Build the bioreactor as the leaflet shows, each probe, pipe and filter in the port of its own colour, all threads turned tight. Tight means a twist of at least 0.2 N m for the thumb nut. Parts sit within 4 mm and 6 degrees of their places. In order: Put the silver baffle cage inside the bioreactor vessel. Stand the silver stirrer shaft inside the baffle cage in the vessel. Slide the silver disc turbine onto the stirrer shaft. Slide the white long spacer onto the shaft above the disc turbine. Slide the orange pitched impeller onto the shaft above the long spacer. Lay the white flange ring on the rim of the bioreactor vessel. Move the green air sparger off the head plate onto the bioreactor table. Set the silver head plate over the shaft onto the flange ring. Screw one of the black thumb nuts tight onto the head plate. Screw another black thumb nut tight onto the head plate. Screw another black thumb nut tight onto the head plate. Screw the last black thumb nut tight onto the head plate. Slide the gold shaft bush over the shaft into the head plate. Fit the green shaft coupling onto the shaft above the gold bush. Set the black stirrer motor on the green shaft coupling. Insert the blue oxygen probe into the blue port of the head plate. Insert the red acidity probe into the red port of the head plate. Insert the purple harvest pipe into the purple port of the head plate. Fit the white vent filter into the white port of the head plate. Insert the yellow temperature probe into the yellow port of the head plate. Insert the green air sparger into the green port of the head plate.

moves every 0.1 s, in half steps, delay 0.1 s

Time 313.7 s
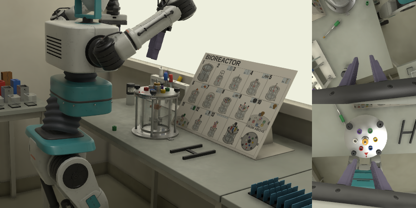C514 R495569726476597489540500408044e521512659 L446573799500600499407499462035e381539814

B496500497
R506504503500500502500 B502500491
B502500484
R498498498 B501500477
B500500470
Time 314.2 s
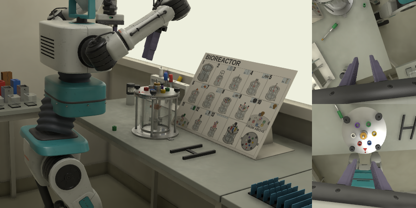C514 R492569722476597490537500407044e517512654 L446573796500600499407500464035e381539813

L502500500 B500500464
B500500457
R500500498 B499500451
B499500445
R500500498 L500500498 B500500440
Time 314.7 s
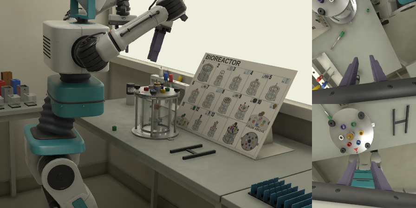C514 R498569710475597494523500403044e512512639 L463573790500600499402500479035e401539816

B500500436
B500500432
B500500428
B500500424
B500500422
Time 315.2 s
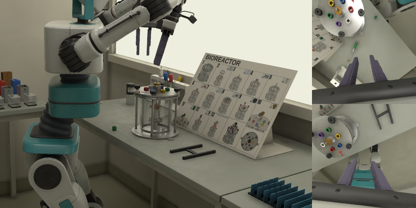C514 R502569688474597501498500400044e499512615 L489573774500600500400500504035e436539815

B500500420
B500500419
B500500418
B500500418
B500500418
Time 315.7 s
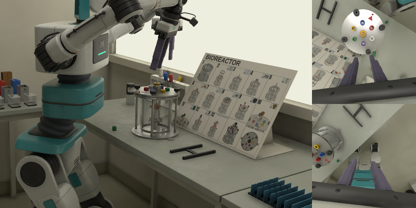C514 R501569660476597509467500406044e475512593 L514573746499600500406499535035e477539802

B500500420
B500500422
L500500500 B500500424
B500500427
B500500430
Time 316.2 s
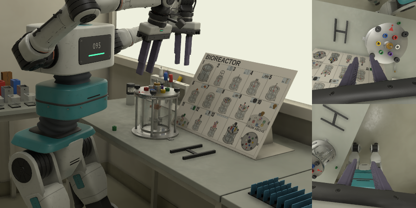C514 R491569635479597516440500420044e445512578 L530573712499600500421499562035e511539777

B500500434
B500500439
B500500445
B500500450
B500500456
